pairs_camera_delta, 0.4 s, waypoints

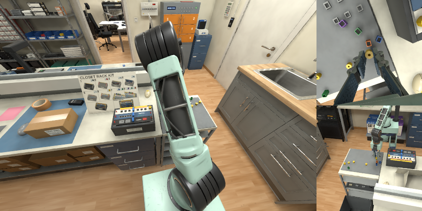R 56 -11 796, 0 69 73, -100 -2 2, 19. Base. Camera 676, 0 -69 -72

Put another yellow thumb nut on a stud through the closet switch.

position x=-18 y=-1 z=-22 rotation rx=-0.3 ry=-24.5 rz=-25.8 grip=-19 | base forward=+0 left=+0 turn_left=+0.0
